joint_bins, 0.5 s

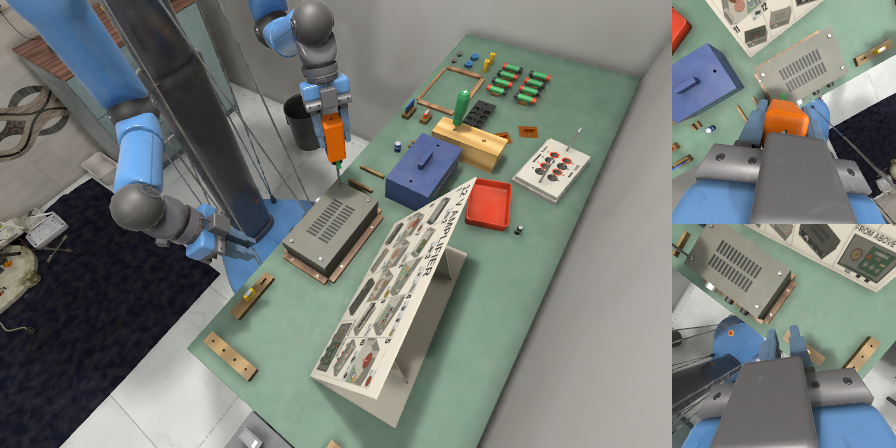R joints 31 -15 119 32 -95 -71, 382 -259 170, 36 39 -85, 72 -69 -2, 19. L joints -27 -7 128 5 -100 -10, 396 34 243, 28 -24 -93, -63 -78 1, 46. Torso joints 817. Base. Camera 782 -399 780, -39 39 -83, 80 59 -9

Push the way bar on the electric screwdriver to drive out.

127 129 128 128 128 129 51 128 127 125 128 131 127 98 128 128 128 128
